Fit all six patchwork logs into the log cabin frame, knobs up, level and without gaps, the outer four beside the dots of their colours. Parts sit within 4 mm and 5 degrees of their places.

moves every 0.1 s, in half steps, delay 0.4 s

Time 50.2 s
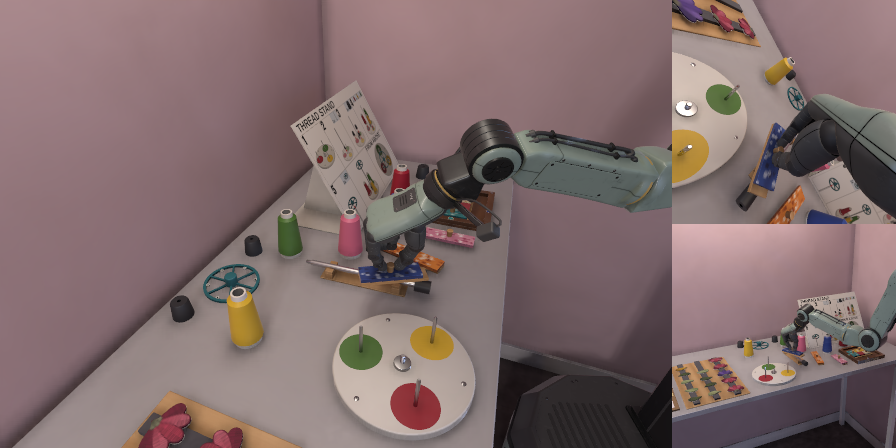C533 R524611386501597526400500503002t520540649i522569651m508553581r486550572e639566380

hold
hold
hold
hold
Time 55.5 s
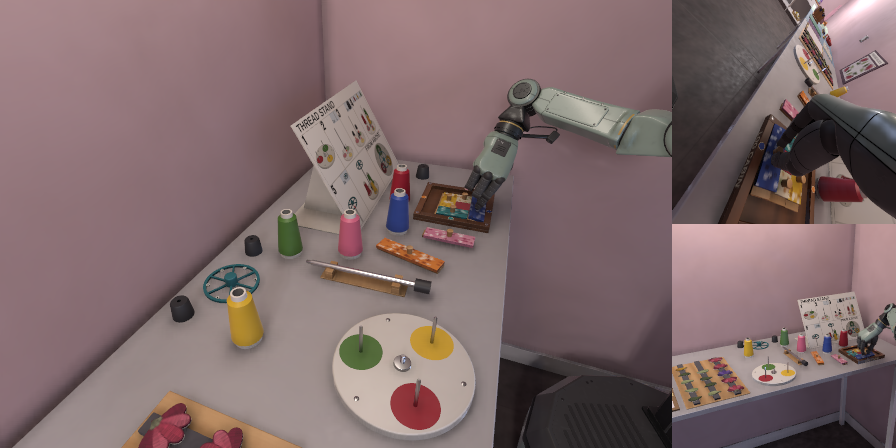C533 R586625461478597514450502413003t521539649i522568651m508553580r486550571e659565412

R503480500m500499502r500499502
R501488498t501506499
Rm500500502r500499502
R500500500
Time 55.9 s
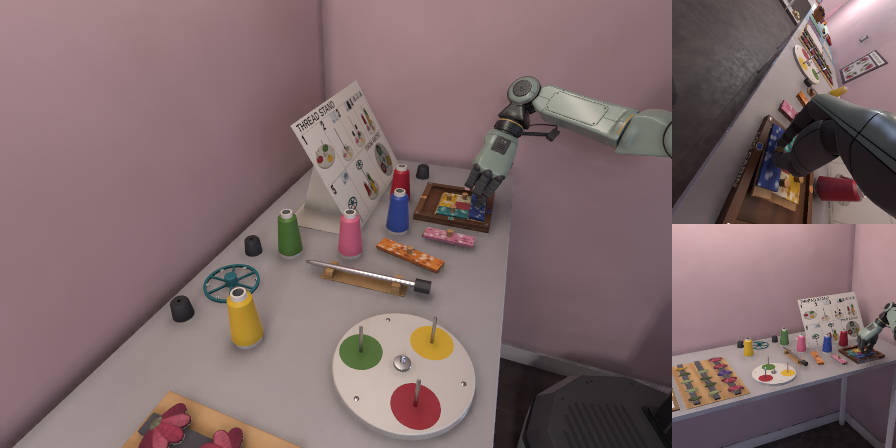C533 R586622461479597515450502413003t520539649i521569651m508554579r486551570e659565412

hold
hold
R498500503496504495500
R494502505493506490500
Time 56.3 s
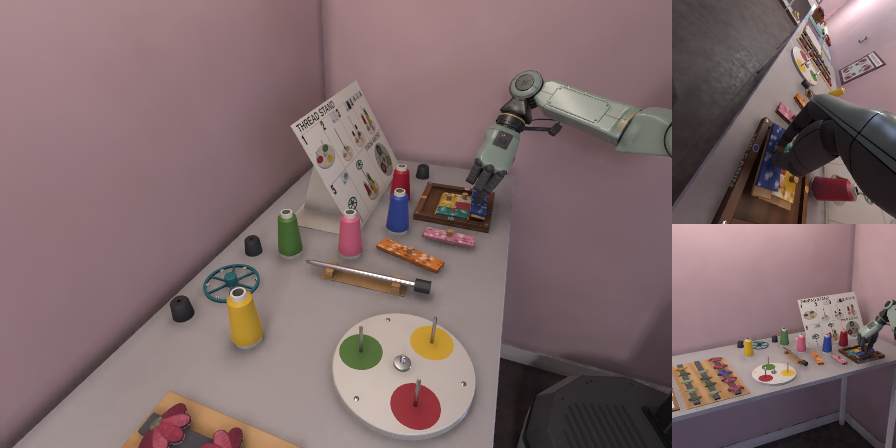C533 R586620461479597515450502413002t520539649i521569651m508553581r486550572e659565412

R493504507491506486500
R494504508490506483500
R495506506492506487500
R498508503
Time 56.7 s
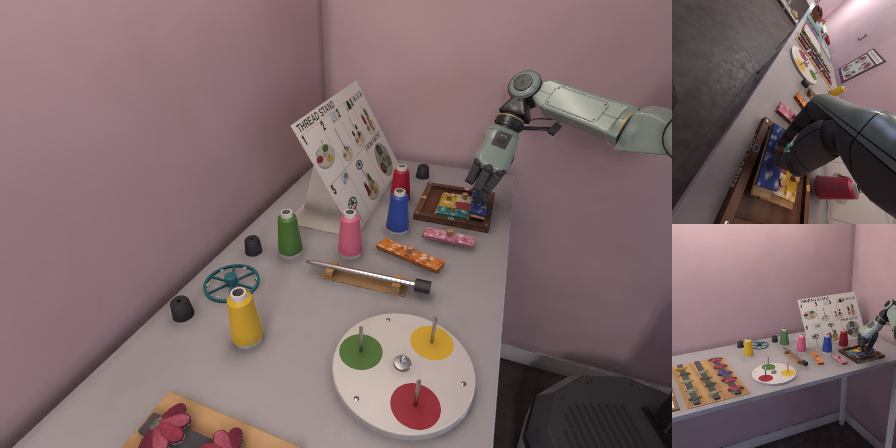C533 R586621462483598512448501414002t520540649i521569651m508553582r486550573e657564414

R500510500
R502508497
R504504495
R502502497
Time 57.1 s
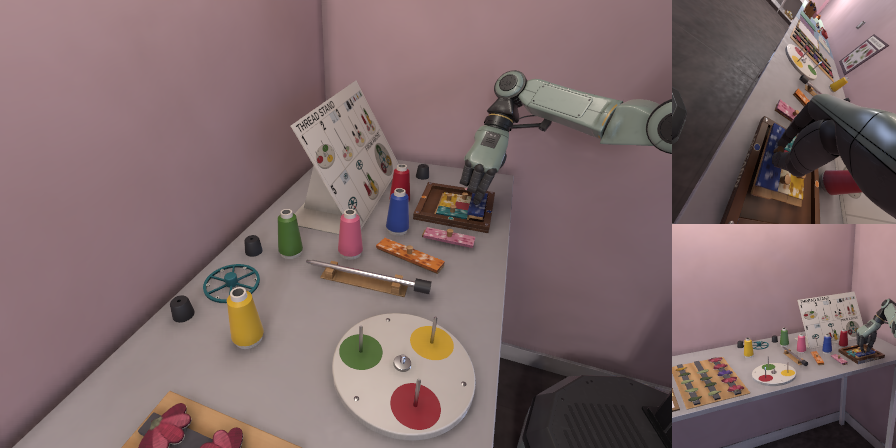C533 R585622463492599507445501416002t520540649i521569651m508553582r486550573e653561418

R502504497
R501506498
R500508500
R500508500
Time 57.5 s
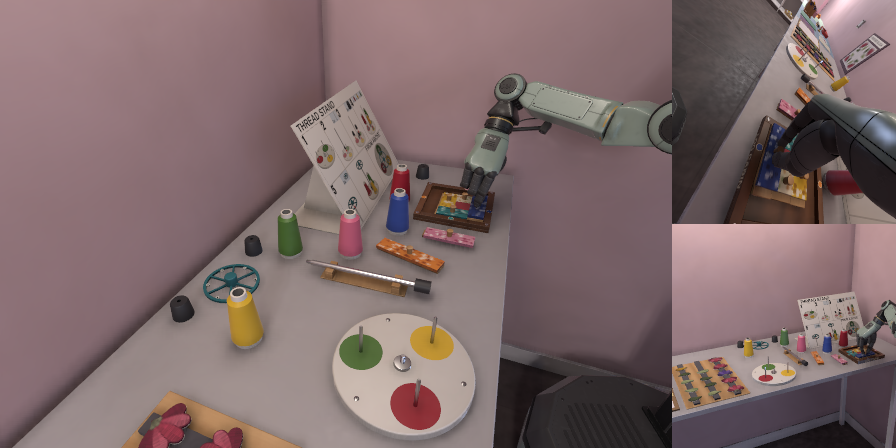C533 R586624462491599507445501416002t520540649i521569651m508553582r486550573e654562417

R500508500
hold
hold
Ri501495499
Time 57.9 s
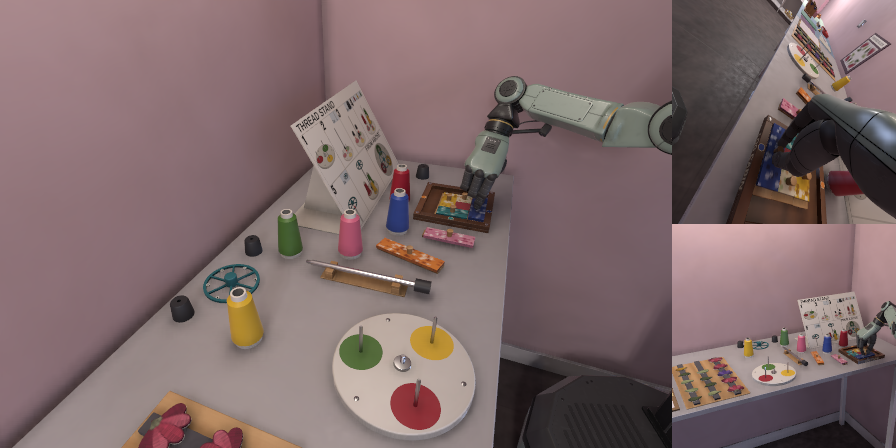C533 R586625462491599507445501416002t520540649i521569651m508553582r486550573e654562417

R500502500t500502499i500498499
Rt500499500i500501500
R500500500
Rt500499500i500501500
R498498499t500499500i500501500
R498492499t500498500i499502500
R500484500t500495500i499507500m500500501r500500501
R497468498500504500500t500492500i499510500m500500503r500499504
R490454490498512499500t500493500i499510500r500499505
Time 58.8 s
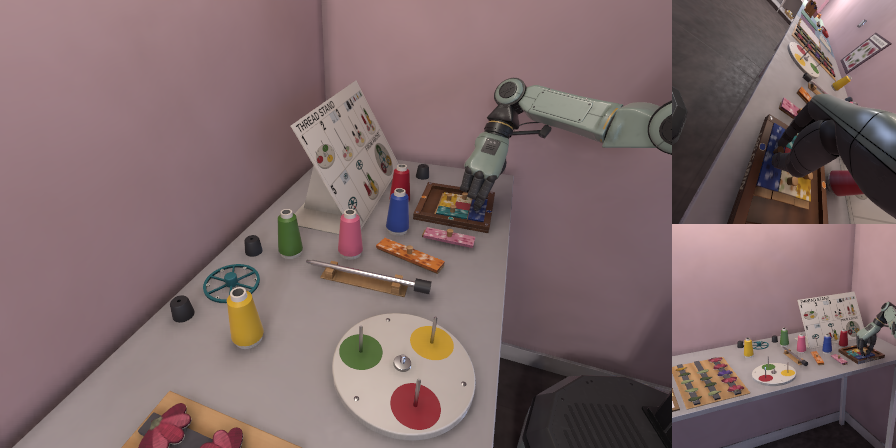C533 R586626462491599507445501416005t520538649i521570651m508553582r486550573e654562417

R471456469498526496500t500496500m500500503r500499505
R453470446496542495500t500499500m500500503
R444486437494552495500t500501500r500500502
R441496438492554497500m500500503
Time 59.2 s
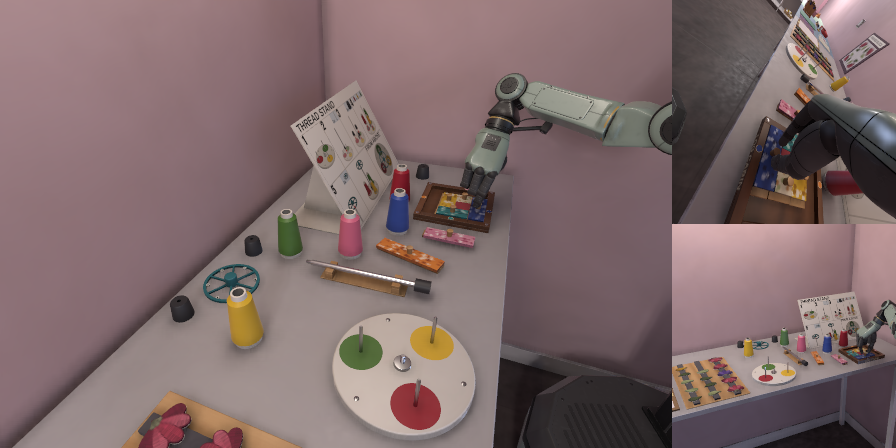C533 R585620462492599508443501418014t519532649i521578651m508553584r487549575e654563416

R443500439491552499500
R446502441493550500500m500500502
R452508448494542501500
R460514456496532502500
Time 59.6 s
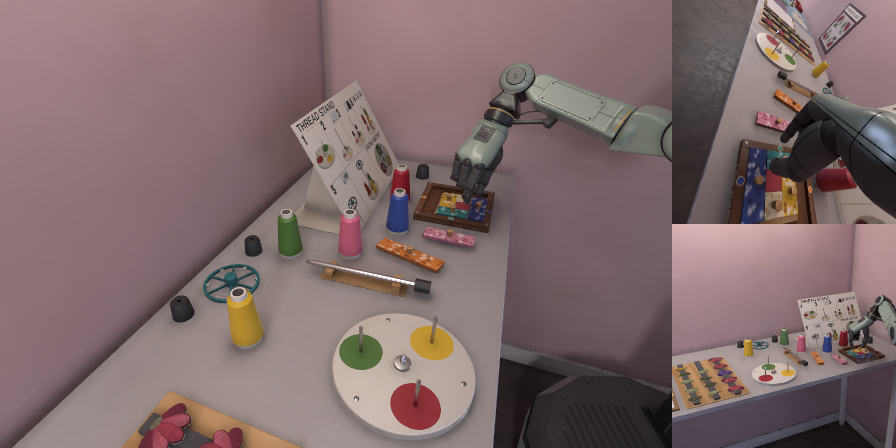C533 R575615451498600506420502440018t519530649i520582651m508553587r487548579e656566406

R476522472497518500500
R489528487499508502500
R497518498
R500506500
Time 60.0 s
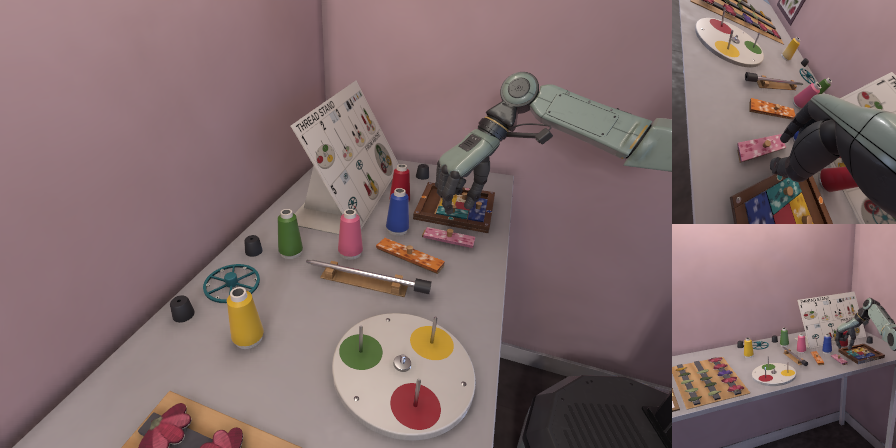C533 R564616438500600501404501471018t519531649i520583651m508553589r486548580e658568398

R500500500500500500500
hold
R500502500t500503500i500496500
R500516500t500506500i501493500
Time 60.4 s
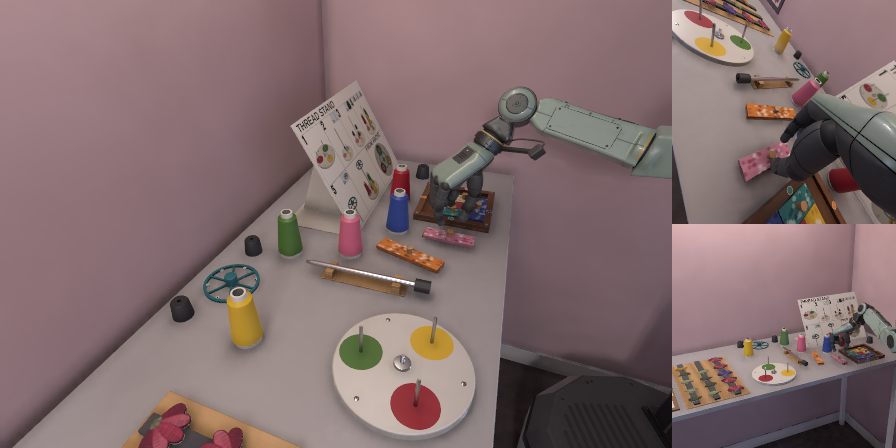C533 R561620436500600500403500477018t519531649i520582651m508553589r486548580e659569397

R500530500i501492500
R500534500t500505500i501492500
R501530498t500505500i501493500
R501520498t500505500i501493500
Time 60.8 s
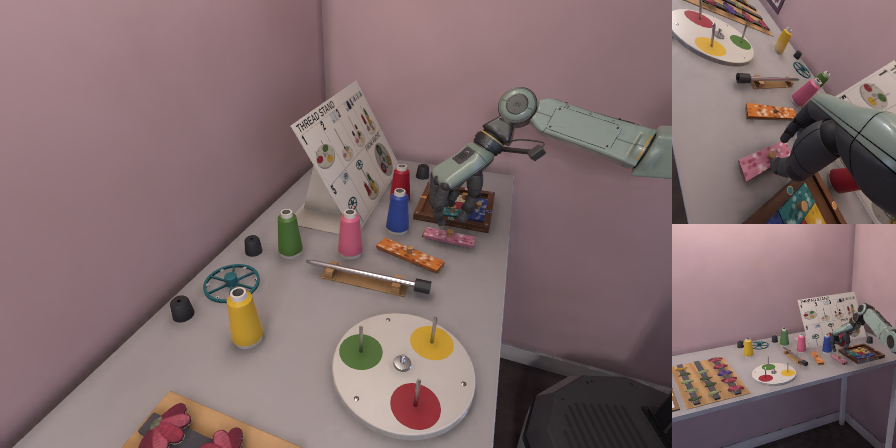C533 R561620436500600500403500477016t520532649i520581651m508553589r486548580e659569397

R500510500t500505500i501493500
Rt500502499i500497499
Rt500506498i500494498m500500499r500500499
Rt501508498i501493497m500500496r500500496
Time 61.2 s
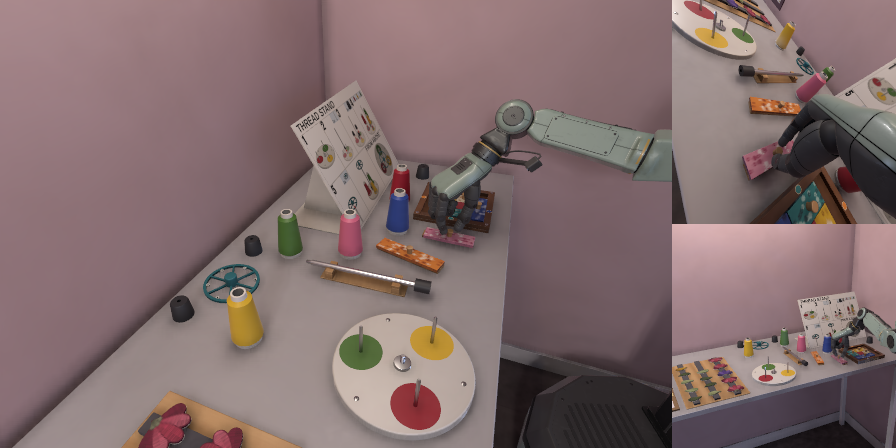C533 R561627436500600500403500477004t520538649i522571651m508553589r486548580e659569397

Ri501491497
Rm500500496r500500496
Rt500508498i501492498m500500496r500500497
Rm500500496r500500497
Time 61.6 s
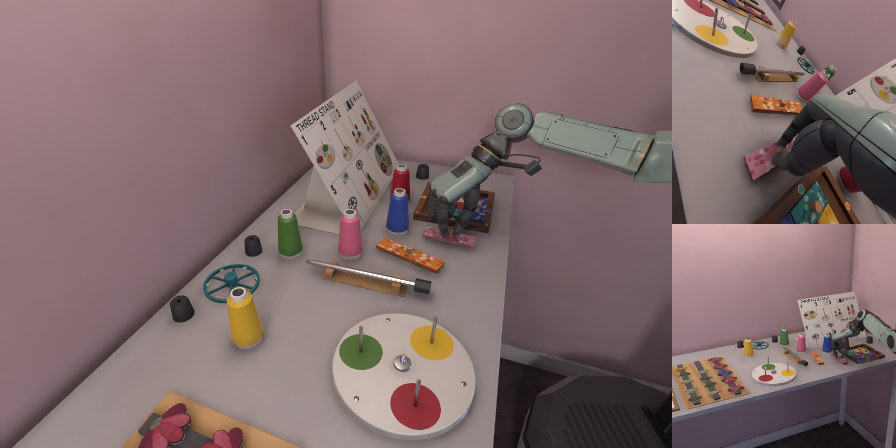C533 R561628436500600500403500477002t520539649i521569651m508553589r486548579e659569397

Rm500500496r500501497
R500496500
R500470500m500500497r500501497
R501442506
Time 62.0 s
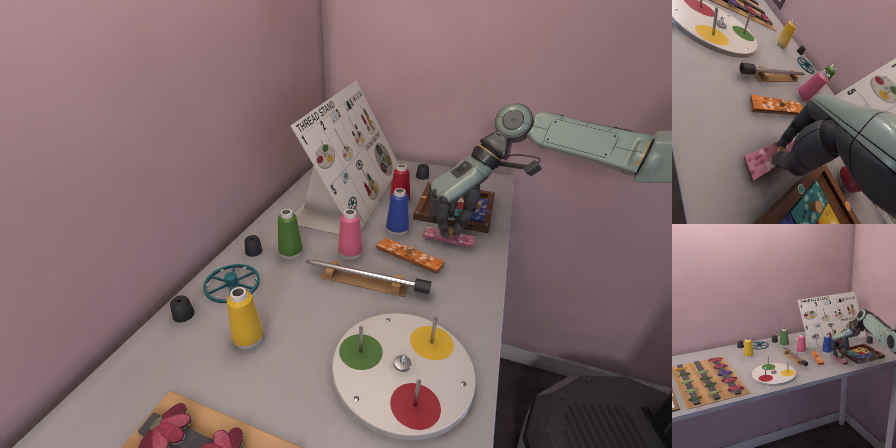C533 R561628436500600500403500477002t519540649i521569651m508553583r487549574e659569397

R512432531
R528440560t501508498r500501499
R541462587
R546484603498498499500
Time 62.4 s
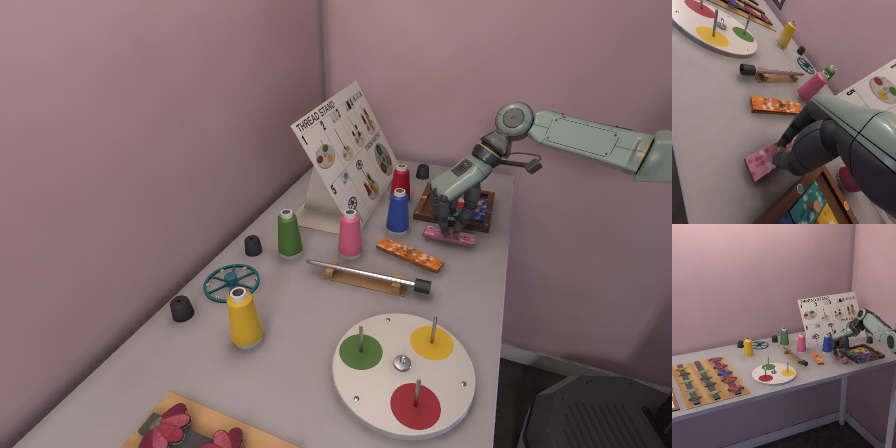C533 R561624436500600500403500477002t519540649i521569651m508553579r486550571e659569397

R549496610
R550500608501498498500
R548502604
R545506597
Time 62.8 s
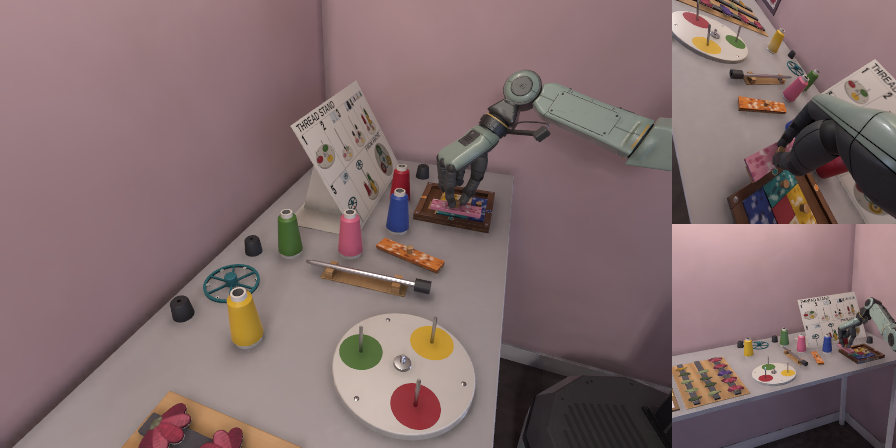C533 R567613447499600500403499477002t519540649i521569651m508553578r486550569e658568402

R535514577
R526526553501498498500
R511532525
R503532507
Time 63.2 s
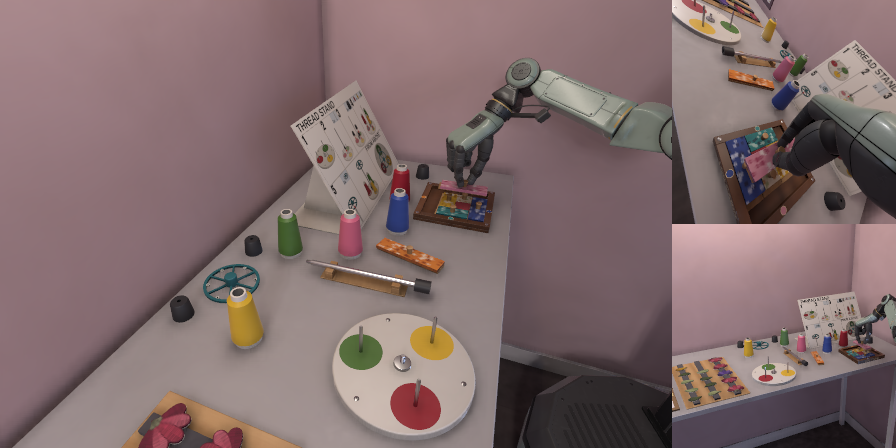C533 R578613471500600500403500475002t519540649i521569651m508553578r486551569e657564414

R500520500
hold
hold
hold
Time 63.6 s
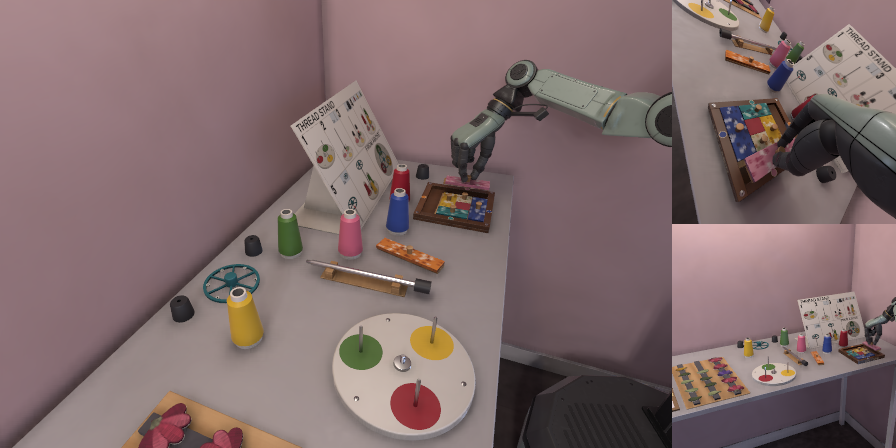C533 R584619483500600499403500474002t519540649i521569651m508553578r486551569e656560423

R500502497500504500500
R498506496498510499500t502508498
R498508496498510499500
R498508499
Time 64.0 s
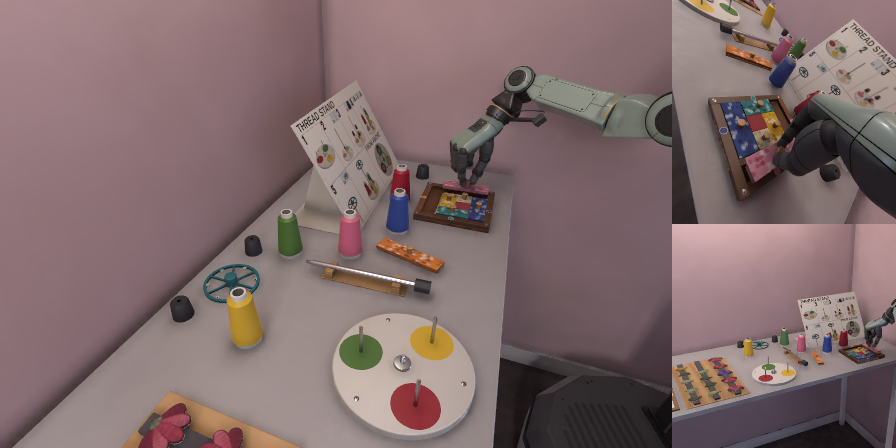C533 R584621483500600500403500474002t519540649i521569651m508553578r486551569e656560423

R500510500
R502508501
R503506502
R503504502
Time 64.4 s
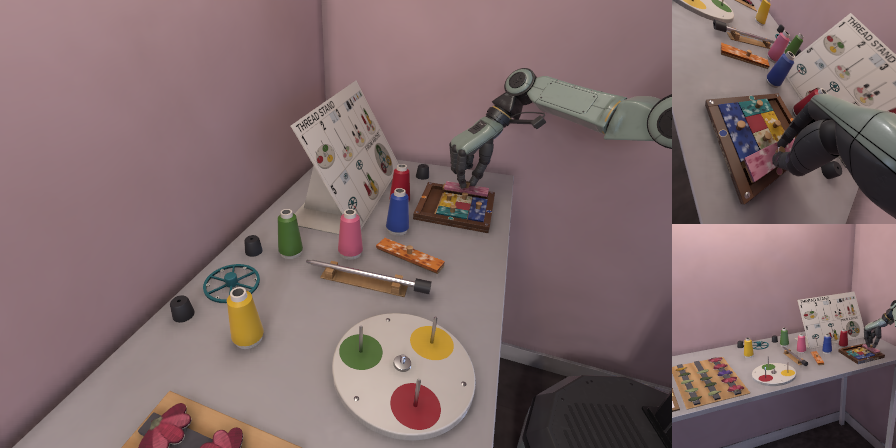C533 R584622483501600499402501480002t519540649i521569651m508553578r486551569e657561421

R503502502
R503504502
R502508501
R500508500
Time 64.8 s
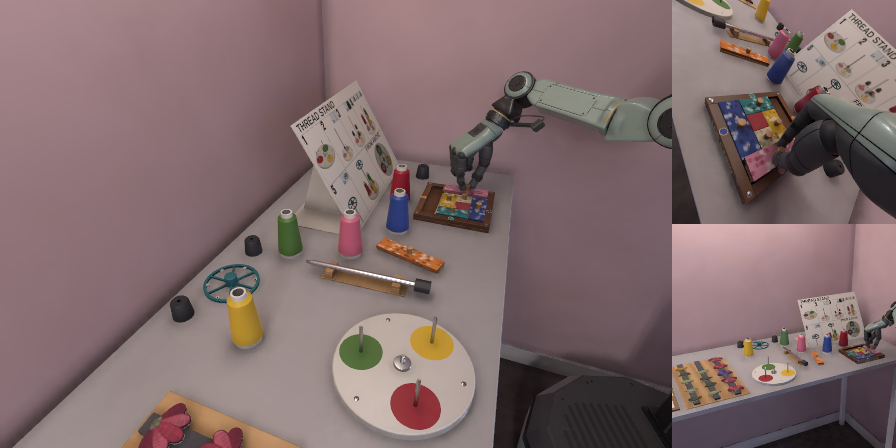C533 R584624483501600499402501480002t519540649i521569651m508553578r486551569e657561421

R500508500
hold
hold
R500504500t501506498i501494498
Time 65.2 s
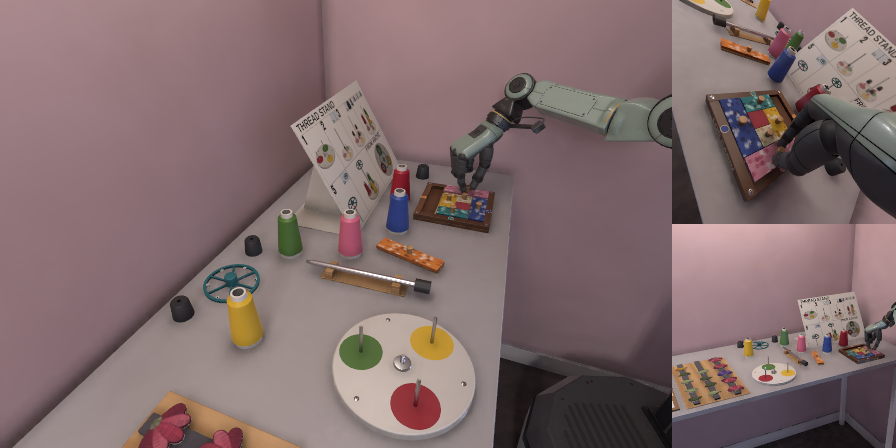C533 R585625484501600499402501480002t519540649i521569651m508553578r486551569e657561422

Rt500502499i500498499
Rt500499500i500501500
R500502500
Rt500499500i500502500
R501500498t500499500
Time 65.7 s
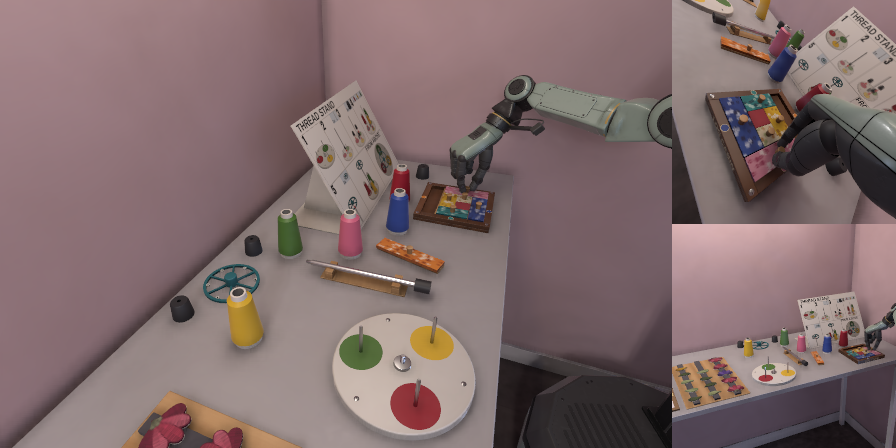C533 R584626484501600499402500480003t519538649i522569651m508553578r486551569e657561422

R501494498t500497500i499504500
R500486497t500494500i498509500m500500502r500499503
R497466490500502500500t500492500i498511500m500498505r500499506
R491452479502506501500t500493500m500497505r500498508
R482458447504512501500t500497500m500500507r500499506
R471472417506518502500i500501499r500499504
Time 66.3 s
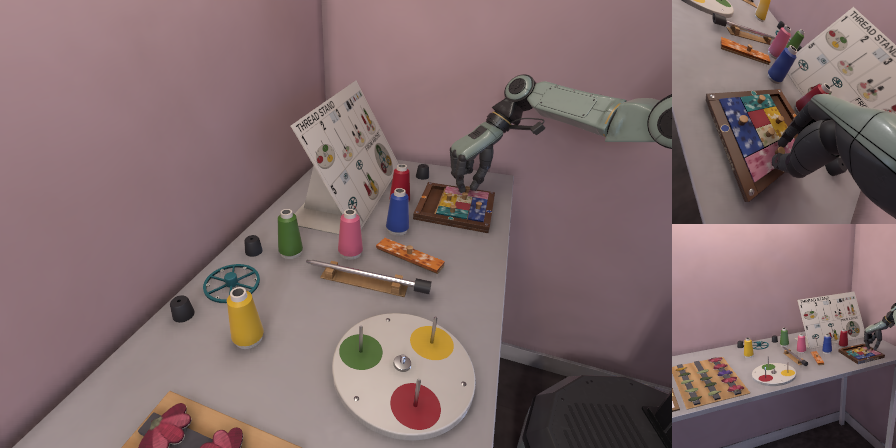C533 R584625483501600499402501480009t519535649i521573651m508553579r486550570e657561421

R464484400509524501500m499502504r500500502
R462492393510528500500m499500503r500500502
R460496395510530500500t501501500m500500502
R459498403512530501500
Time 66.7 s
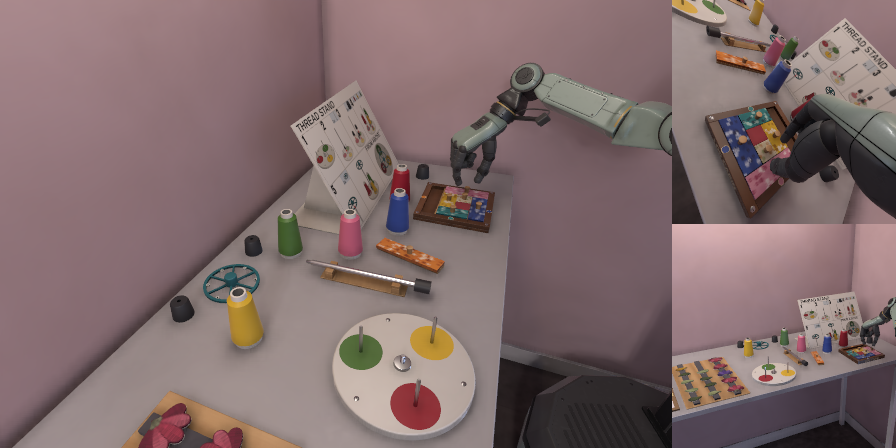C533 R581616473500600502401500489018t519529649i520582650m508552586r487549578e660566410

R453500411512530501500
R442502420510530500500
R429502428508530499500
R419502434508528499500
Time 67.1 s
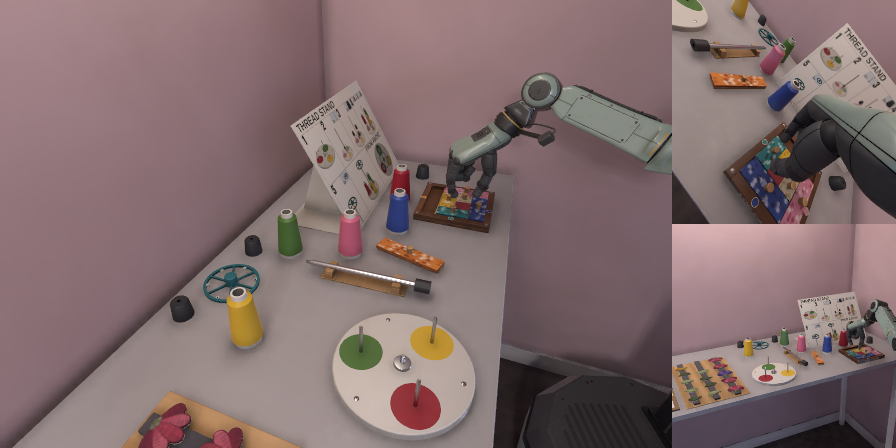C533 R572615451502599511401501511018t519530649i520582650m508552589r487549580e667571393

R413502436510528497500
R413502436510528497500
R418504440508524499500
R432506451506518499500
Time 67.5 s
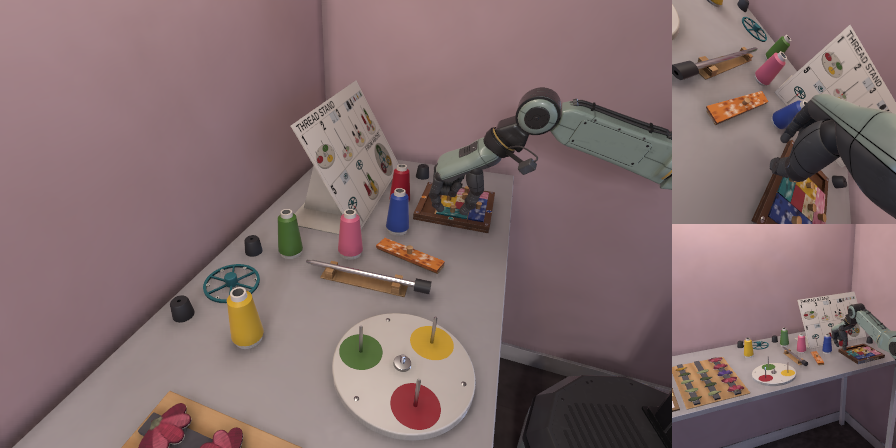C533 R557615435507598517406500533018t520530649i520582650m508552589r487549580e662570388

R449510465503512500500
R471520482501506498500
R489524492500502500500
hold
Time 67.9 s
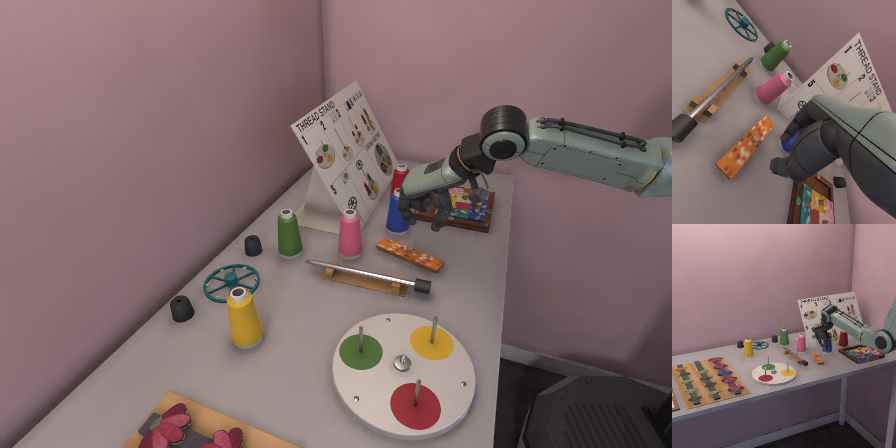C533 R541616424512597522413500549018t520530649i520582650m508552589r487549580e649567387

hold
hold
hold
R500516500t500504499i500499500
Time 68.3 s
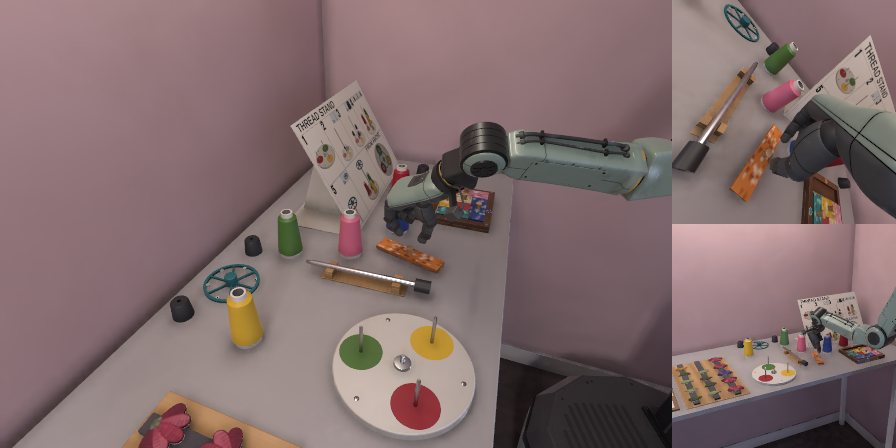C533 R535620420514597522415500553018t520530649i520582650m508552589r487549580e641564386

R500532500t500506499i500496500
R500536500
R500530500i500496500
R501520498t500503500i501496500
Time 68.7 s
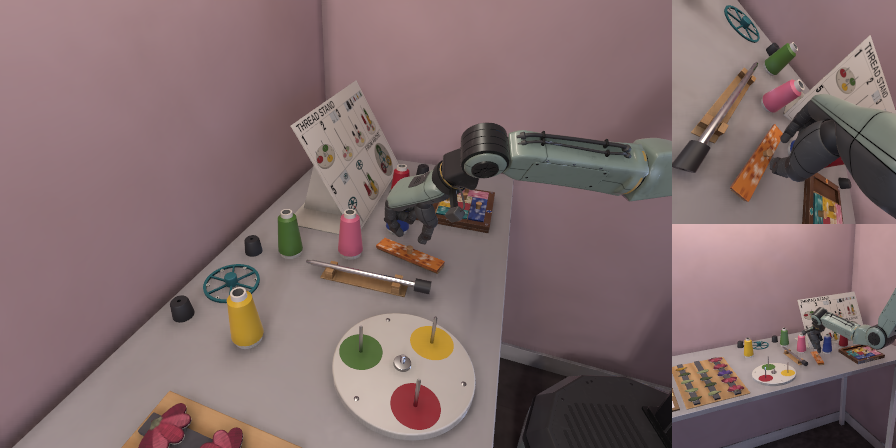C533 R535621420514597522415500552017t520531649i520582650m508552589r487549580e641564386

R500510500i501496500
Ri500496500
R502500501t499503500i500496500
Ri500496500
